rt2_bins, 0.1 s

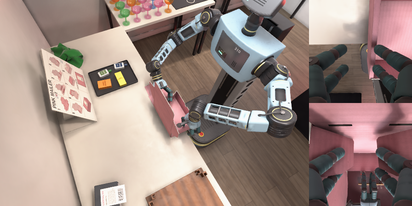R 469 -46 875, 8 81 -58, -100 10 -1, 46, tips 19 -31 131, 19 31 131, -19 32 131, -19 -38 132. L 459 182 922, 0 0 -100, -10 -100 0, 40, tips 19 28 131, 19 -28 131, -19 -28 131, -19 28 131. Base. Camera 836 417 1886, -26 -42 -87, -86 50 2

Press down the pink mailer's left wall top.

0 128 128 128 128 128 128 142 128 128 128 128 128 128 128 128 128 128 128 128 127 128 125 128 128 128 164 128 128 128 128 128 128 128 128 128 128 128 128 128 128 128
